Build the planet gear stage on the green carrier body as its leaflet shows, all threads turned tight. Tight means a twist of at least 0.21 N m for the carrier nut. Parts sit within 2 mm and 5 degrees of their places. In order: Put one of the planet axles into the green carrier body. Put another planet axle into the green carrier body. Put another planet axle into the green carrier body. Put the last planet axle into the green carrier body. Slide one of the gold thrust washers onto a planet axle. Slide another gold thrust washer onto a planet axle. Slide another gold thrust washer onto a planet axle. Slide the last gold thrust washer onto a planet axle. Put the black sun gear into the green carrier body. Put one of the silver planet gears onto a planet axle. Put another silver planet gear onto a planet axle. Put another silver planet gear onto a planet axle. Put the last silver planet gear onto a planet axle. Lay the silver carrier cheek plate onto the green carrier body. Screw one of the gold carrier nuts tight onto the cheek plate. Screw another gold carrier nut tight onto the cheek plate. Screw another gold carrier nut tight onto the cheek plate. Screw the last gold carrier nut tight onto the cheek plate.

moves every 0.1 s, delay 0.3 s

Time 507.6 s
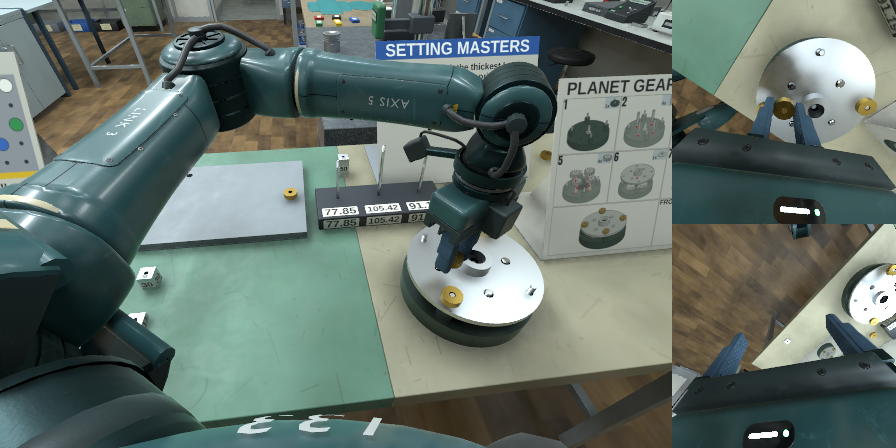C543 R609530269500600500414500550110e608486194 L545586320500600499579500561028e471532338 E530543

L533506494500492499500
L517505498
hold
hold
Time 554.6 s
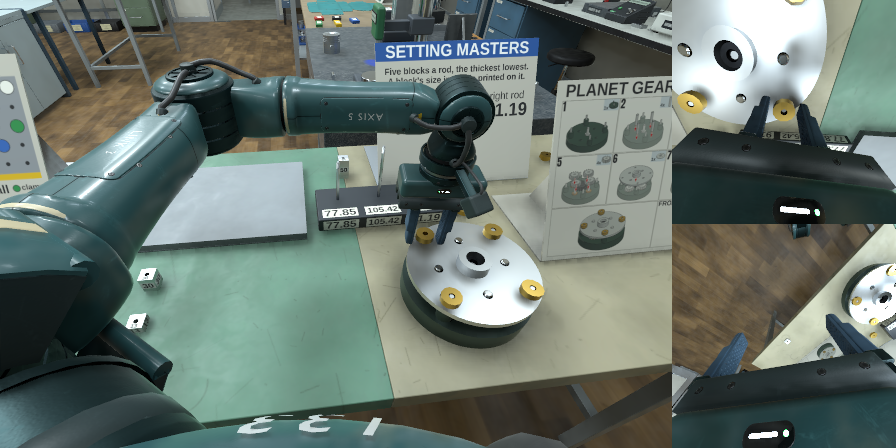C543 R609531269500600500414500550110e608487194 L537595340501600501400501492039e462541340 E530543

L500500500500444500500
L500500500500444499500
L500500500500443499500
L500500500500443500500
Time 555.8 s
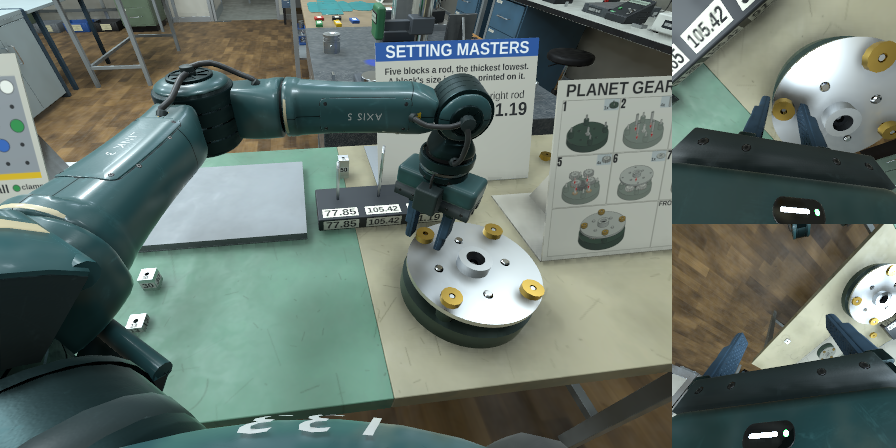C543 R609531269500600500414500550110e609487194 L537595340501600500585499447039e461541340 E530543

L500500500500443499500
L500500500500443499500
L500500500500443500500e501498500
L500500500500443500500
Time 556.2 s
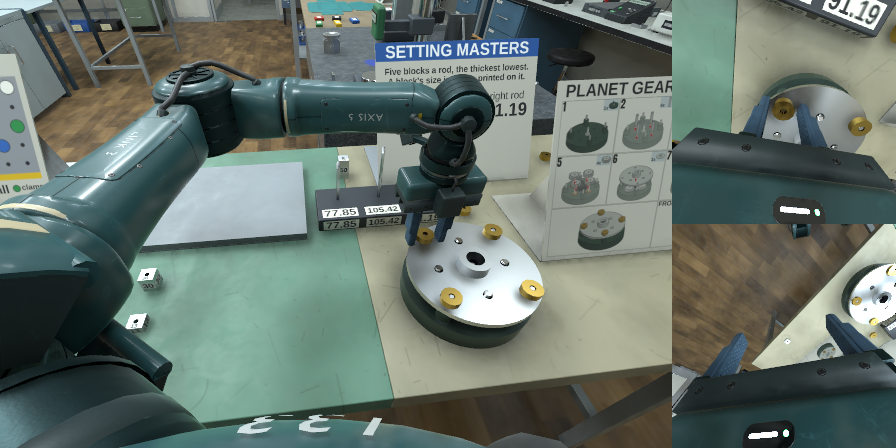C543 R609531269500600500414500550110e609487194 L538595340501600500596499527039e462541340 E530543

L500500500500447500479
L500500500500465500500
L500500500500489500500
L500500500500519500500
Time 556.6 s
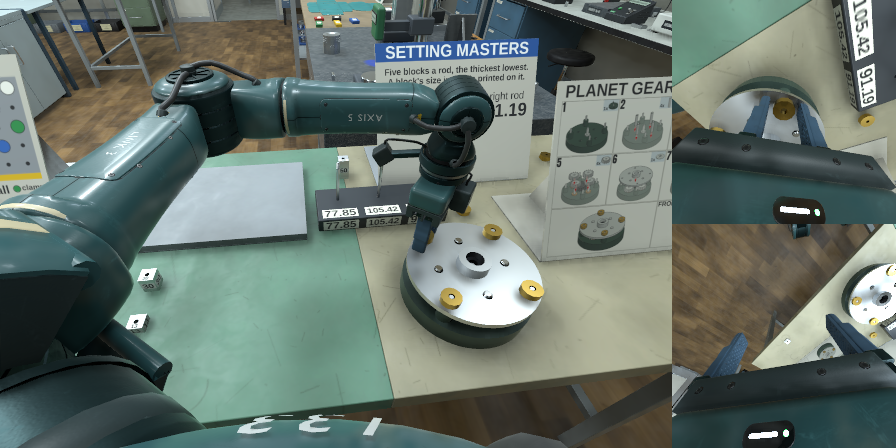C543 R609531269500600500414500550110e609487194 L537595340501600501545499589039e462541340 E530543

L500501500500541500500
L500501500500551500500
L500501500500553501500
L500501500500553501500
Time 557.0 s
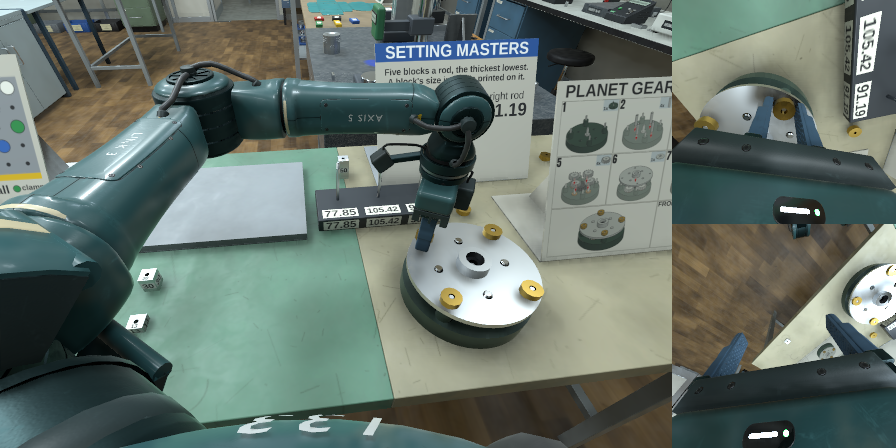C543 R609531269500600500414500550110e609487194 L538595340501600501544499590028e462542340 E530543

L500501500500554500500
L500501500500554500500
L500501500500553501500
L500501500500554501500
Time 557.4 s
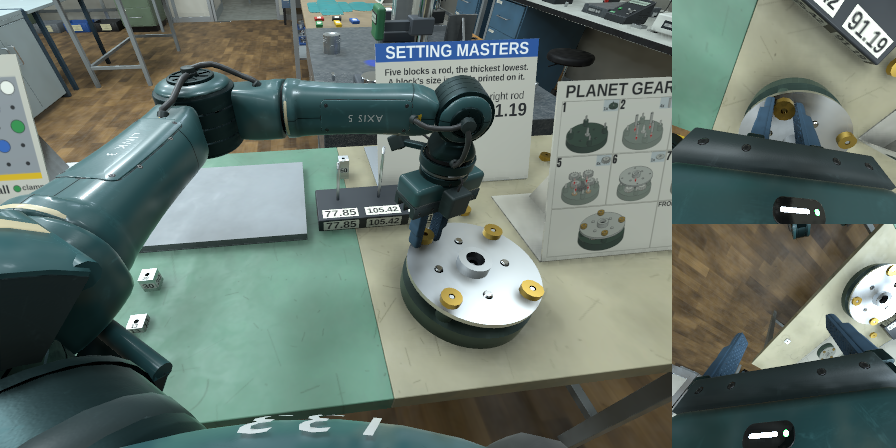C543 R609531269500600500414500550110e609487194 L537595340501600501594499533027e462542340 E530543

L500501500500554501500
L501501500500553501500e502497500
L501501500500553501500
L501501500500554500500
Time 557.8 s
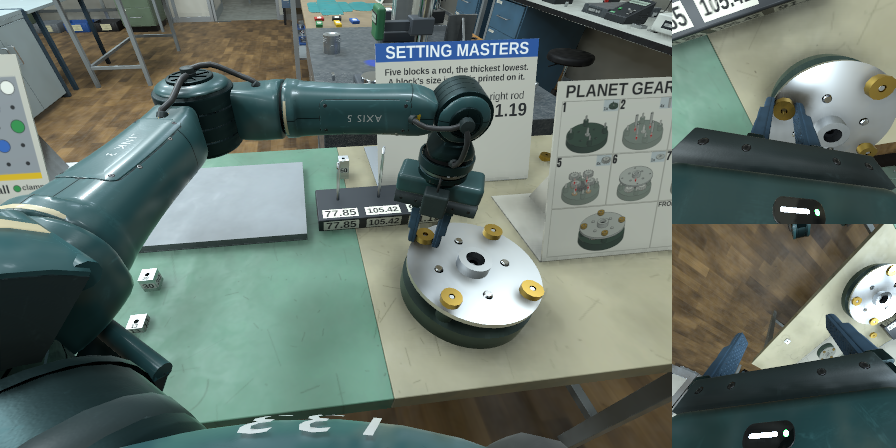C543 R609531269500600500414500550110e609487194 L537595340501600501590499456027e461542340 E530543

L501501500500554500500
L501501500500553500500
L501501500500553500500
L501501500500554500500
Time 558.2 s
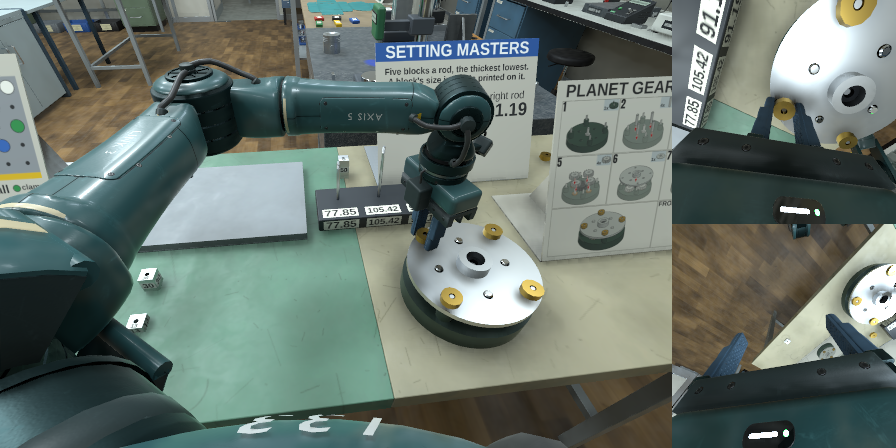C543 R609531269500600500414500550110e609487194 L537595340501600500532500405027e462541340 E530543

L501501500500554500500
L501501499500553500500
L501501499500554500500
L501501499500554501500
